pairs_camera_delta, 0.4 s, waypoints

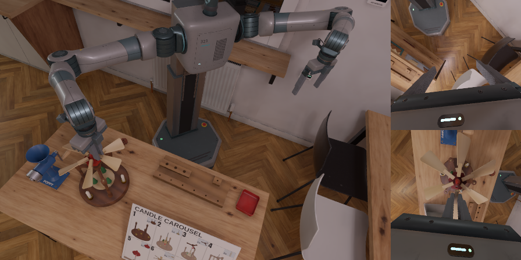R -378 98 966, -9 59 80, 42 -71 57, 11. L 528 -200 1182, -10 59 80, 89 -30 33, 128. Base. Camera 1185, 10 -59 -80

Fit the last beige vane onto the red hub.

R: position x=-3 y=+11 z=+16 rotation rx=-0.1 ry=-0.1 rz=+0.0 grip=-4 | L: position x=+0 y=+0 z=+0 rotation rx=+0.0 ry=+0.0 rz=+0.0 | base forward=+0 left=+0 turn_left=+0.0
